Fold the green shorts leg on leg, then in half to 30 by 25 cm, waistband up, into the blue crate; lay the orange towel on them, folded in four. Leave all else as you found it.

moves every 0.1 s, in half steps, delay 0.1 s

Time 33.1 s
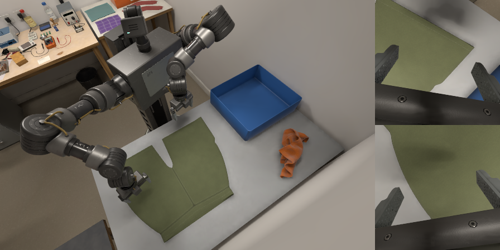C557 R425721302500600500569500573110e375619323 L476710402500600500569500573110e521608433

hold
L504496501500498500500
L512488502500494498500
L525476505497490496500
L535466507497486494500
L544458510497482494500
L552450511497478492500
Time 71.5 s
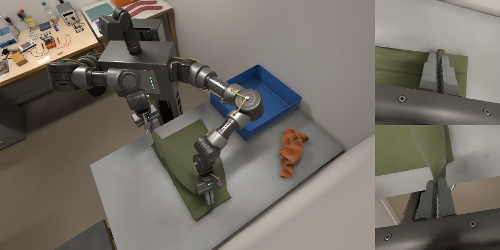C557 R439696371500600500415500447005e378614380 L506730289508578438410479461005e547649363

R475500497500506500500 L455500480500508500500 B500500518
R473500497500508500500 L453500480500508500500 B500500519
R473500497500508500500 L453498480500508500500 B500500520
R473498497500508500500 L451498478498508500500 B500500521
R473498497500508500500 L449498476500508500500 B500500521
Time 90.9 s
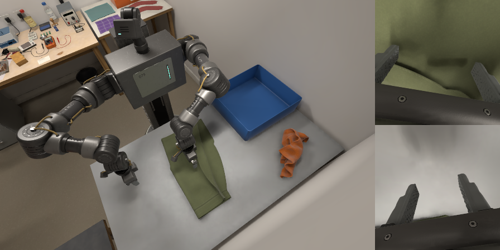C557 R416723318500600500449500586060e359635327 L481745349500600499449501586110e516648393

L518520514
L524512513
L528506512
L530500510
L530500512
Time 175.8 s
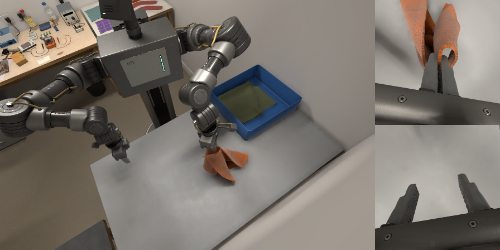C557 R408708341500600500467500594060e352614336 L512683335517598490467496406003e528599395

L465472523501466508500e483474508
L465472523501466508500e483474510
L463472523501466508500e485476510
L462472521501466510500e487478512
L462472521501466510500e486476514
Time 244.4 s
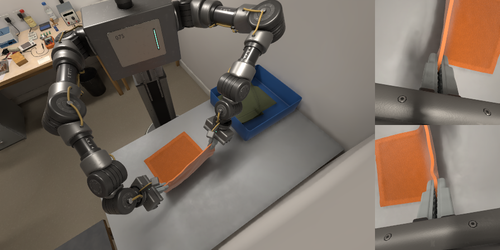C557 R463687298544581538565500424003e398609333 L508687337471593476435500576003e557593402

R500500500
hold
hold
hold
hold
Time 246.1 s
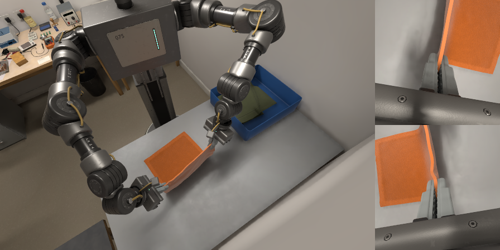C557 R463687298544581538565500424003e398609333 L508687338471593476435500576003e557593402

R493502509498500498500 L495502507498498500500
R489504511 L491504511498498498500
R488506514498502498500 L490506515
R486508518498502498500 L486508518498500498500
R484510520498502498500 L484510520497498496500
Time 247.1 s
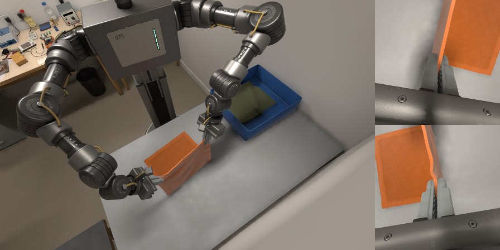C557 R456692307548581533562495422003e382605330 L502692346475592471434506575003e558595403

R476526533496504497500e443516493 L476528531495498495500
R476528531496504497500 L478528531495498495500
R476530531496504497500 L478530531495498495500
R478530531494504497500 L478530529495498495500
R478530531494504497500 L480530529495498495500
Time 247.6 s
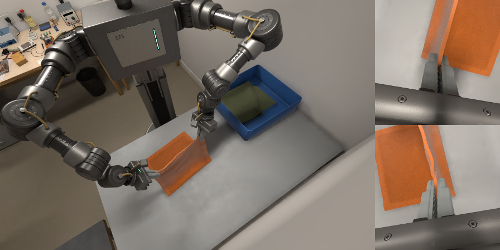C557 R450699315551581528559490420003e369608329 L496699354480592467433511573003e557599401

R478530529494504497500 L480530529495498495500e484516482
R478532529496504497500 L478532529496498497500
R477534527496506497500 L477532527496498497500
R477532527496506497500 L479534527495498495500e486540484
R478534529494504497500 L479534527495498495500e490554487
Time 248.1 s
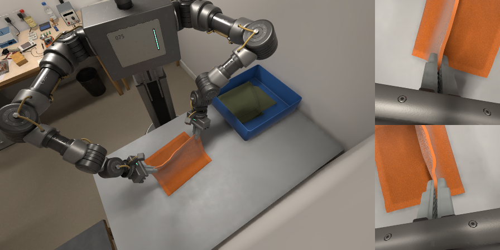C557 R446706321554581522556485418003e360613329 L492706360483592464432516572003e553605397

R478534529494504497500e466530504 L480534529495498495500
R480534529494504497500e463542507 L479532527495498495500
R477534527496506497500 L479534527495498495500
R477534527496504497500 L479534525493498495500
R477534527496504497500 L479534527493498495500
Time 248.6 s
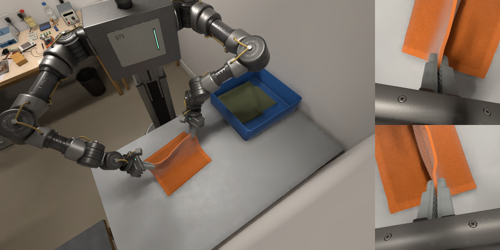C557 R440714328557581516552480417003e352620331 L487714367488591460432522570003e549615393

R479534527494504497500 L481534527495498495500
R481534527494506497500 L481534527495498495500e468548484
R479534527494506497500 L479536527495498495500e473564491
R479536527494506497500 L479536525495498495500e471562492
R479536527496504497500 L481536525495498495500e462550487
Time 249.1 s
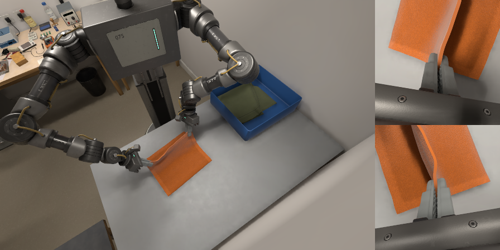C557 R435723335559580510548475416003e345627333 L481723374492589456432528568003e542627389

R479536525496504497500 L481536523495496495500
R479538525496504497500 L481538525495498495500e459554491
R481536525494506497500 L481536523493498495500e466566500
R481536525494506497500 L483536524493498495500e466566502
R481534525494504497500 L483536522495498495500e455554498
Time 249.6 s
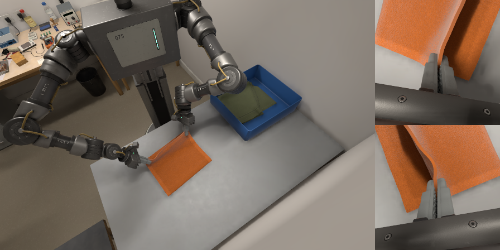C557 R430733342562579504544470415003e340635336 L477732379497588452432533565003e532640388

R483534522496504497500 L484534520495498495500e453544494
R484532520496504497500 L484532518495498495500
R486528516496504499500 L486528518496498497500
R486524516496504499500 L490526515497498496500
R490520513 L491522511497498496500e469524498
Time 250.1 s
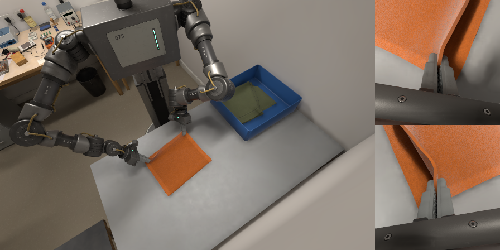C557 R426740346563578499540466415003e337643340 L473740384500586449432538563003e522652388

R491516511498502498500 L493518509e467514496
R493512507498502498500 L495512507498498498500e473512495
R495510507498502498500 L495510507
R497506504
R500502502
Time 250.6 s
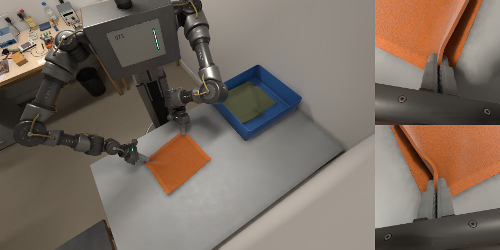C557 R424744349564577497539464415003e335646342 L471744387502585448432539562003e515656388

hold
hold
hold
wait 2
L502502500
hold
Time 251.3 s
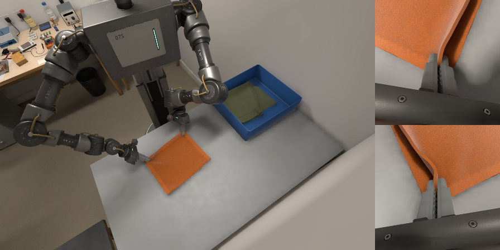C557 R424744349564577497539464415003e335647342 L471744387502585448432539562003e515657388

R502500500
hold
hold
hold
R500500502500500500511 L502500500500500500511
hold
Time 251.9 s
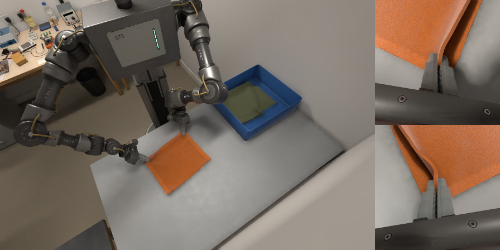C557 R424744349564577497539464415003e335647342 L471744387502585448432539562003e515657388

hold
hold
R500498500500500500512 L500500500500500500512
hold
hold
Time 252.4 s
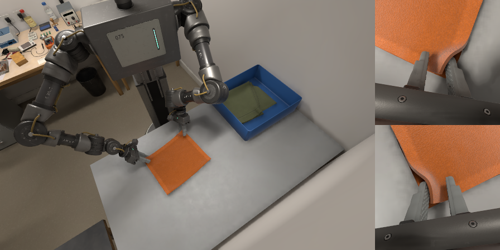C557 R424744349564577497539464415026e335647342 L471744387502585448432539562026e515657388

R500500500
R498498500500500500514 L500498502500500500514
R494494501500502502500 L499494506502498500500e485498494
R490488501501504506500 L497486510504498501500e470484486
R484484504501504508500 L496480513504496501500e458476475
R478478505503506510500 L498474516506494503500e450464472
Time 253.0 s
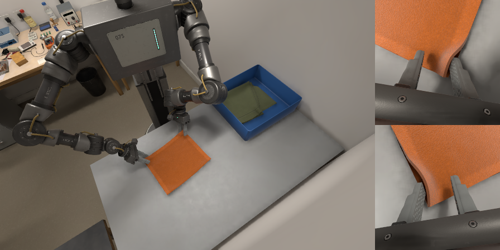C557 R424743349563578496538465415040e334645342 L471743388502586449431538562040e513656387

R474472503504508512500e476480503 L499470520510492503500e446452473
R474466501504510512500e474478505 L503462522512490502500e451442468
R474464501504510514500e482472500 L509460521512490502500e462434471
R478462499504510514500e493462491 L514458516510490503500e478430473
R481458496504510516500 L522460511513490504500e506428483
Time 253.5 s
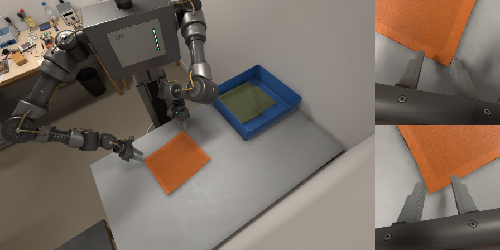C557 R417736350555583494535471411040e329640342 L471735392503590456426532560040e502644380

R483458492504510516500 L523460509513490504500e535440489
R483458490504510516500 L527460507513490504500
R485460490504510514500 L527462505513492504500
R485460492504510514500 L527464505511492505500
R487462492504508514500 L525466503510492503500
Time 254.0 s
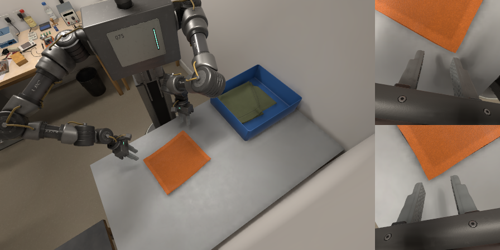C557 R413726348544590493531478407040e331629339 L477725394503594466421523556040e510629377

R489468493504508512500 L520470501508492503500
R491476495503506510500 L516478502508494503500
R494482497503504508500 L512484502506496501500
R496488497501502504500 L508488501504496501500
R498494498500502502500
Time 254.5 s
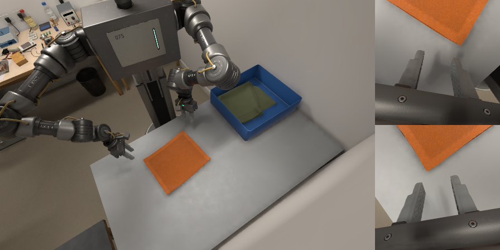C557 R410719347536593493527483405040e334621337 L482719395502596472417518553040e521621379

L500498500500500500500
hold
hold
R504502503500502500526 L501502494500498500526
R509502505500504502500 L502502488500494502500
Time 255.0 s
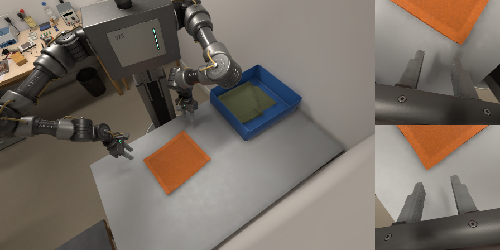C557 R410718346534594493526484405040e334620336 L483718395503596473417517553040e522620379

R513502508502508502500 L502502482502490502500
R515504508502510502500 L501500476502488502500
R520506512503514504500 L500500468502486502500
R522506513503514504500 L501502462502484502500
R528506516504518503500 L502502455503482504500
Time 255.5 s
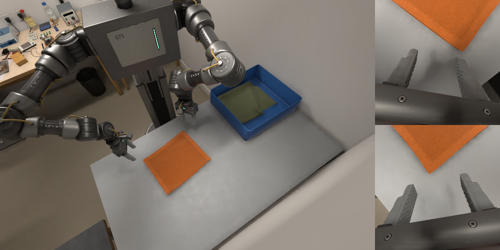C557 R413719348532594492519485403066e340621334 L483718390504597475413515546065e526619381

R531508518504520503500 L502502451503478504500
R535508520505522505500 L501502447505476505500
R535508520505524505500 L501504445505476505500
R535510520505524505500e581498487 L501504443504476503500e504492499
R533510520505522505500 L503504443503476504500e498490498
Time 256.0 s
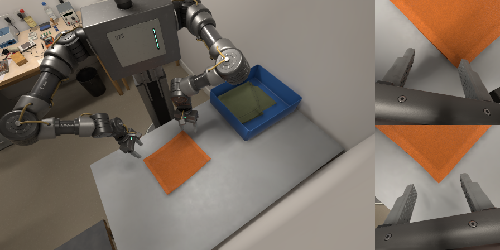C557 R421720352527596491503490401066e355622331 L483719377505598479405511530066e530618382

R535510520505522505500 L500502441503476504500e498496498
R533512520507524505500 L501502445504476503500e500500498
R535514520507524505500 L499504446504474503500
R533514520505524507500 L499506446504474503500
R533514520505524505500 L499508444503476504500
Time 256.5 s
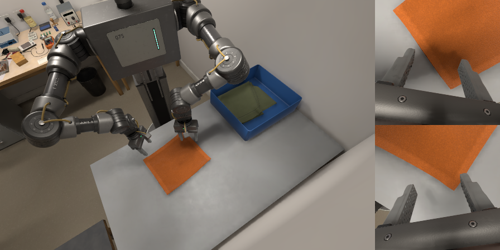C557 R429723357521597491483494402066e373623329 L483720364506598484401508510066e529617382

R533514520505522505500 L497508444503476504500
R532518516505522505500 L497510446503476504500
R532520516505522505500 L495512446505476505500
R530522516505524505500 L495518446505476505500
R528522516505524505500 L493520446504476503500
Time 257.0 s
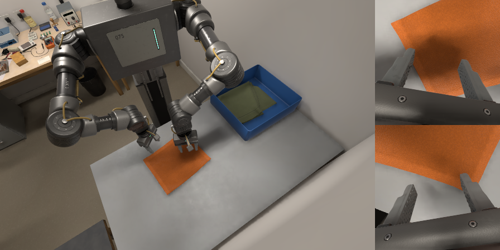C557 R437728361515599491464497407066e388627331 L482722350506599488401504489066e525621380

R528524516505524505500 L490524453503476504500
R526528517507524505500 L486528455503474504500
R524530513507522505500 L487534459503474504500
R524530511505522505500 L485540462504476503500
R519532510505522505500 L485542466504476503500
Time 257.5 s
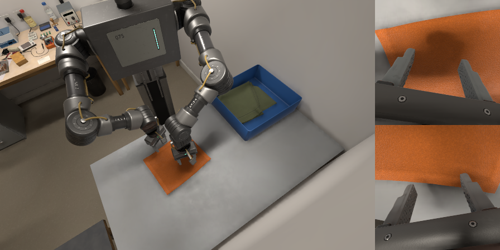C557 R444734365508599494446499416066e398633335 L480729338504600493405502468066e515628378

R517536510505524505500 L486544472503476504500
R511538507505524505500 L491548479503476504500
R507536505504522503500 L494550485503478504500
R502532502504518503500 L497546490502480502500
R502530502504516503500 L497540494502482502500
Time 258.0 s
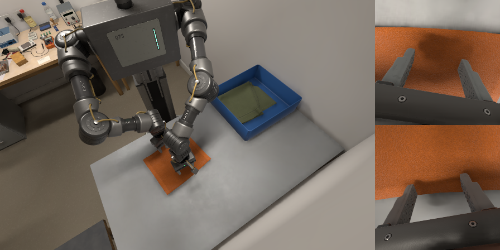C557 R448743367503600497431500428066e403641339 L477740332502600498414500450066e502639378

R502524500503514504500 L498534498502484502500
R500520500502512502500 L500528500502486502500
R500516500502510502500 L498522500500490502500
R500512500500508502500 L500516500500494502500
L500510500500496500500
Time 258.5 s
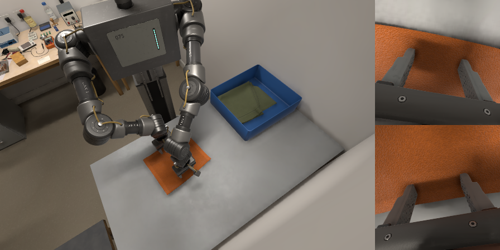C557 R448749367500600500423500436066e404645341 L476748331500600500421500439066e494646380

R500506500500502500500
hold
hold
hold
R498504500500500500497 L500504500500500500496
hold
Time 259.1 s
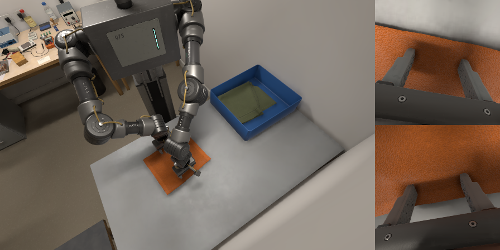C557 R448749367500600500422500438066e404646341 L476749331500600500422500438066e493647381

R500504500500500500497
R500504500500500500497
hold
hold
R498504498500500500497 L502504500500500502496
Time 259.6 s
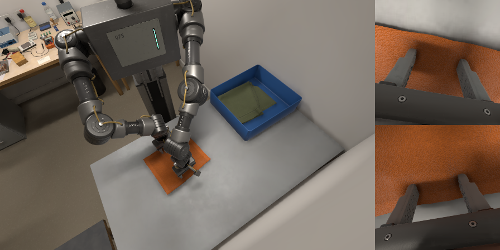C557 R448749367500600500422500438060e404646341 L476749331500600499422500438062e493647381

hold
hold
hold
R498504500500500502497 L500504500502500498496
hold
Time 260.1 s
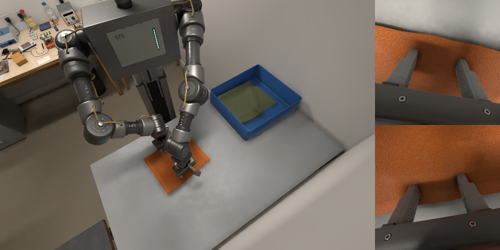C557 R448749367500600500422500438057e404646341 L476749331499600500422499437058e494647381

R500504500500500500497 L500504500500500500500
hold
hold
hold
hold
